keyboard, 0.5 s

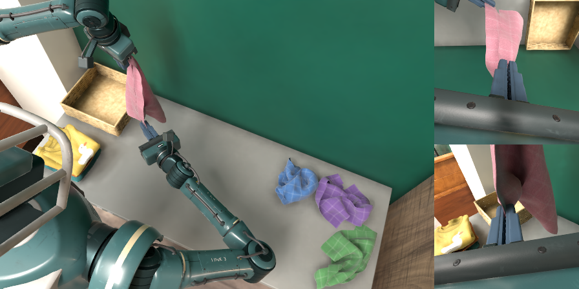R -177 929 570, -56 11 82, 83 0 56, 2. L -206 697 613, 8 98 19, -79 -6 61, 2. Base. Camera 1911, 4 88 48, 100 -5 0

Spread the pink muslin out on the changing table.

R> d21 r9 s4 k4 q5 l4 x2 L> a5 f5 w6 i1 e9 j1 x2
